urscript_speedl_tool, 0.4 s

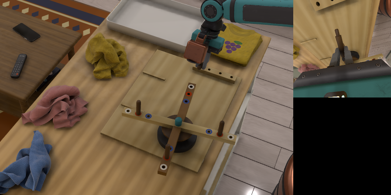R 221 1195 1199, -14 95 -27, 88 0 -47, 15. Camera 1348, 1 76 65, 100 -2 0

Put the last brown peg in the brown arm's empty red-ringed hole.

speedl(in_tool([-0.062, 0.002, 0.007, 0.05, -0.73, 0.09]), a=5)
rq_move(255)
